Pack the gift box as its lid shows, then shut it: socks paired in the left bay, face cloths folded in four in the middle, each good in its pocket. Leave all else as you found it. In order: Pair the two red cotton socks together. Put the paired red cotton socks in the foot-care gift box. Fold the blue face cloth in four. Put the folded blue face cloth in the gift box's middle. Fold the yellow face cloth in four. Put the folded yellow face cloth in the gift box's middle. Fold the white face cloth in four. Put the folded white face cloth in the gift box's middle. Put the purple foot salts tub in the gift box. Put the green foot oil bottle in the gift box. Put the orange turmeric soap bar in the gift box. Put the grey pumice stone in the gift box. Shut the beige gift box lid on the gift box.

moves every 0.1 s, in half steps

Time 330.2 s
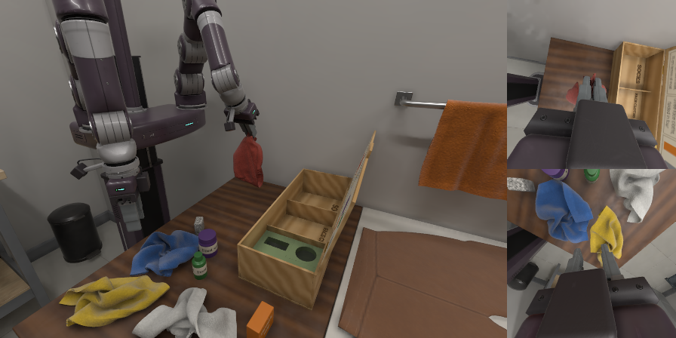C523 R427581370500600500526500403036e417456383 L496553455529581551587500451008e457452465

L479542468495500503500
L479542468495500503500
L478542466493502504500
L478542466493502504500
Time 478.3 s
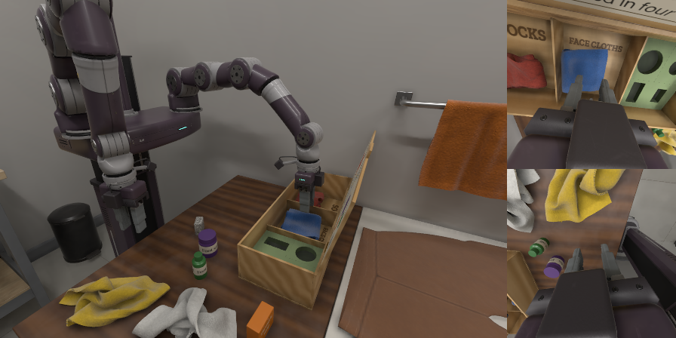C523 R419592379500600500403500525037e424465373 L539600413505600497450499413034e492501450

hold
R493506495500506500500 L491484509497500499500
R488512486500512500500 L484466517496500497500
R483520480500518500500 L478450523495500496500
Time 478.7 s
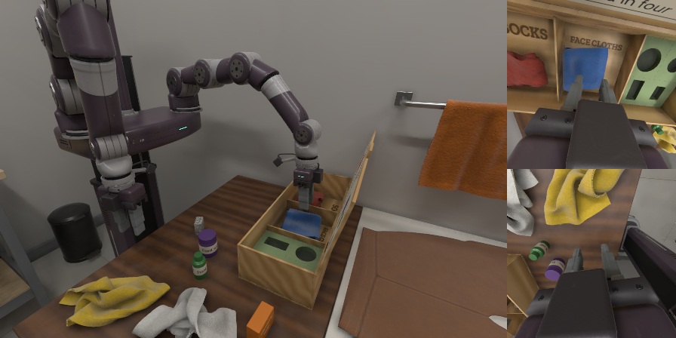C523 R418593378500600500404500529037e423467371 L538597415506600495450499413034e491495450

R478524475500522500497 L472442528497500495503
R479526473500522500500 L465442536498500496500
R480524474498522501500 L459448546498500496500
R482520478498520501500 L451458557498500496500
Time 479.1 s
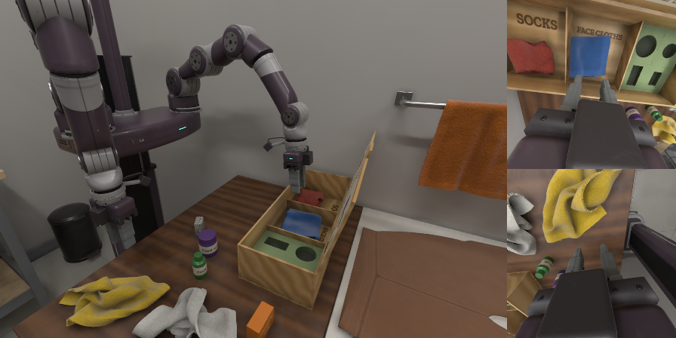C523 R414599372500600501410500544034e419473364 L531586421510599493450499413037e487478455

R486518482497516499500 L440468567498500496500
R487516489500512500500 L436476572
R491514491500510500500 L436478572499500498503
R494512492500510500500 L438480571498500496500
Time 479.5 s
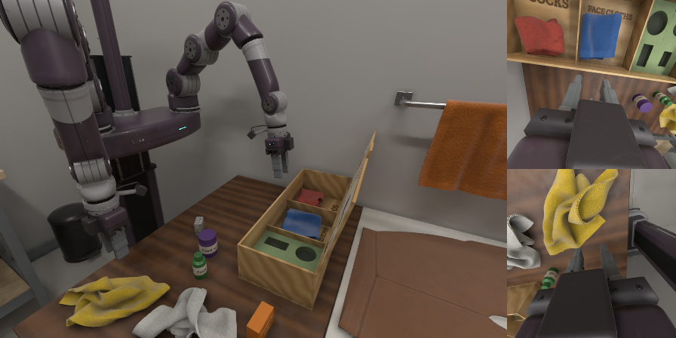C523 R411603369500600501415500553034e416477359 L519580435513599491450498414040e481464462

R495510494498508501500 L439480568498500496500
R494508497498506501500 L447486557498502496500
R495506498500504500500 L456490546498502496500
R496506497499504498500 L462494540501504497500
